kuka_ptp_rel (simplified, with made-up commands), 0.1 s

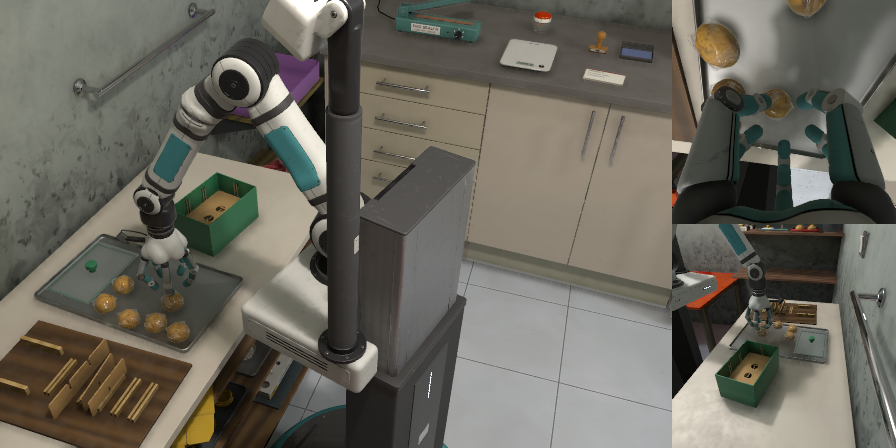R joints -16 26 123 -1 31 134, 480 119 78, 1 0 -100, -47 -88 0, 58, tips 0 -37 147, 35 -11 147, 22 30 147, -22 30 146, -35 -11 146. Torso joints 648. Base. Camera -548 920 1223, 45 -65 -62, -82 -57 0

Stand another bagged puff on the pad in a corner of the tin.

PTP_REL {A1 -0.60, A2 0.70, A3 -0.26, A4 -0.07, A5 -0.07, A6 0.90}
